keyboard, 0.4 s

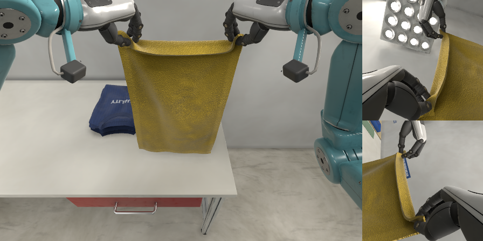R 121 144 387, 0 76 65, -70 -46 54, 1, tips 16 41 122, 21 57 124, 5 57 124. L -111 144 385, 0 76 65, -71 46 -54, 2, tips 15 -40 123, 22 -56 125, 4 -57 125. Base. Head 0 46. Camera 1446, 0 72 70, 100 0 0

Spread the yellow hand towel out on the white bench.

R> r14 w2 x1 L> r13 w3 i1 x2
